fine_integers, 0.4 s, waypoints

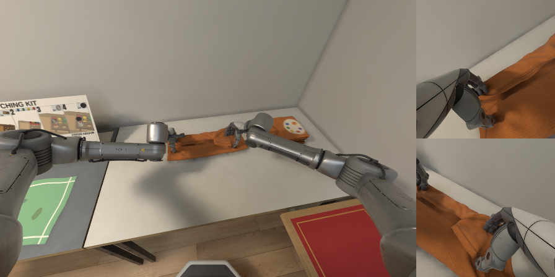R 719 -118 21, -3 25 -97, 95 31 5, 68, tips 12 8 134, 25 91 135, 7 93 135, -11 94 132. L 679 173 19, 2 -10 -99, -99 -17 0, 56, tips 13 -17 134, 25 -87 135, 7 -90 135, -12 -89 131. Base. Head 0 46. Camera 135 0 640, 69 0 -72, 0 -100 0
71877,-11825,2108,-17241,-23939,-2809,6808,1164,821,13395,2467,9149,13508,673,9349,13504,-1141,9433,13151,67924,17298,1901,23545,-19787,1273,5576,1300,-1658,13408,2453,-8674,13546,680,-9034,13499,-1178,-8897,13093,0,0,0,10,8046

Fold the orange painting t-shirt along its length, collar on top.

71827,-11824,1694,-17237,-23876,-2809,4635,1223,2187,13300,2467,8248,13508,684,8603,13495,-1132,8154,13139,67852,17227,1649,23479,-19720,1264,4201,1267,-2452,13314,2455,-7921,13549,676,-8255,13503,-1176,-7786,13097,-28,3,9,8,8046
